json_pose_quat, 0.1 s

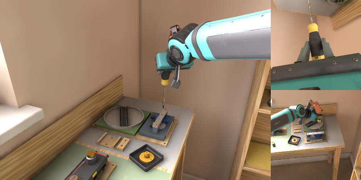R 503 -496 241, 41 -68 -60, 86 52 0, 33. Camera 338 214 494, 34 -84 -42, -93 -37 -1
{"arm": {"position": [0.503, -0.496, 0.241], "rotation": [0.388, 0.441, 0.780, -0.219], "gripper": 0.033}}

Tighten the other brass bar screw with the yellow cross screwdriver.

{"arm": {"position": [0.502, -0.507, 0.243], "rotation": [0.406, 0.374, 0.813, -0.184], "gripper": 0.000}}
